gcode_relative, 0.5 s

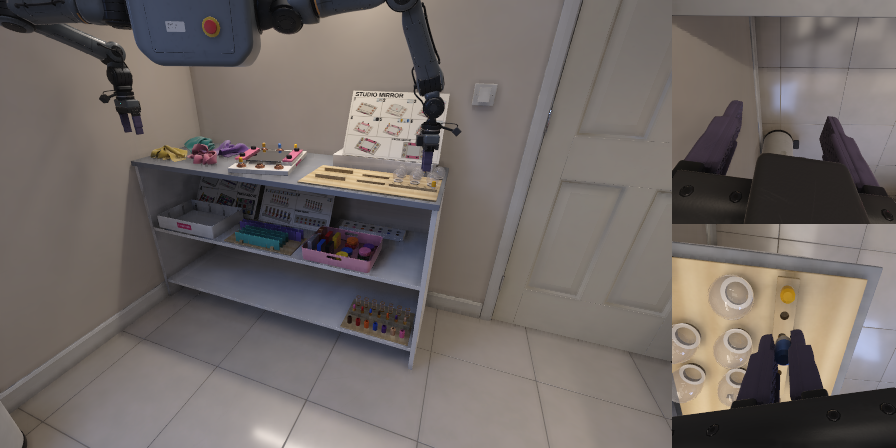R 38 -729 915, 0 -1 -100, -100 9 0, 15. L 301 450 991, 0 0 -100, -53 -85 0, 76. Base. Camera -1108 -375 1239, 90 -2 -44, -2 -100 1

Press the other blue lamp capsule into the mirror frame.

T1 G91 G1 X53.1 Y84.2 Z19.1 A0.2 B0.1 C-7.0 S0.0
